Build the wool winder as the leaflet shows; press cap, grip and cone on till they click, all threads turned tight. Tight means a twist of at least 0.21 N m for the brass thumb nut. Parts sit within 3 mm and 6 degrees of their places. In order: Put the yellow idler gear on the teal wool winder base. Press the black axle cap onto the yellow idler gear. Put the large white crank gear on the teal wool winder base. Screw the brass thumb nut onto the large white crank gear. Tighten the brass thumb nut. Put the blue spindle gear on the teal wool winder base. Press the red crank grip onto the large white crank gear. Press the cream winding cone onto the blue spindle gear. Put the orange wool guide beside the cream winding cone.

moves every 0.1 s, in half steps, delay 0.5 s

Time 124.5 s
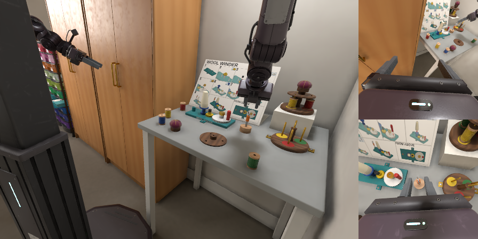C524 R579554424527575560591500458032e546434352 L404530480584549522529492405110e300449425

R505536513
R502528510
R500516504
R498506499
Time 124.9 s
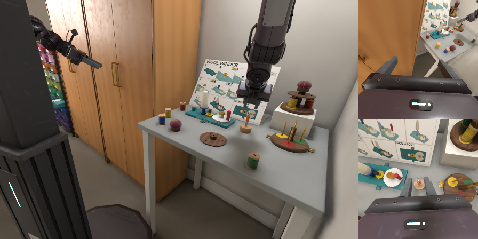C524 R579557425527575560591500458032e546435352 L404530480584549522529492405110e300449425

hold
R499498497
R499498497500500500468
hold
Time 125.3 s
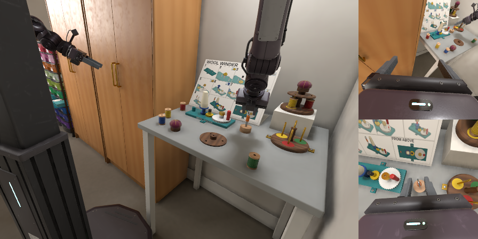C524 R580564428527575560591500458032e546443356 L404530480584549522529492405110e300449425

hold
R498498499
hold
hold
hold
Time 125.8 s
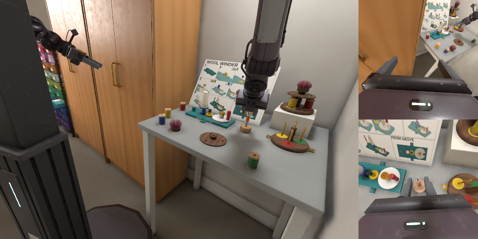C524 R580564428527575560591500458032e545444356 L404530480584549522529492405110e300448425

hold
hold
hold
R498486499
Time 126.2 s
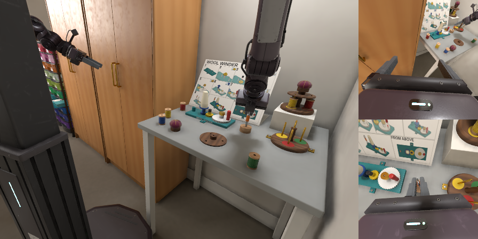C524 R580564428527575560591500458003e545444356 L404530480584549522529492405110e300449425

R498472499
R498462499
R494460500500502500500
R472466506500506500500
R449474514500508500500
R427482520501510498500
